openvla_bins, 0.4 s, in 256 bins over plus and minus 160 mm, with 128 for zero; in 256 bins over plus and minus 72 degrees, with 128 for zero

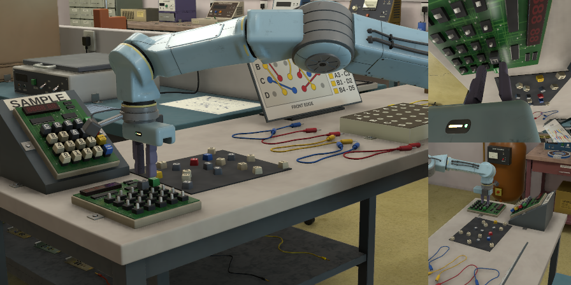R -132 46 1300, 2 98 21, -68 -15 72, 24. Camera 1259, -2 -97 -23

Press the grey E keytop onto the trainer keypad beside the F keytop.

148 117 158 128 69 115 84
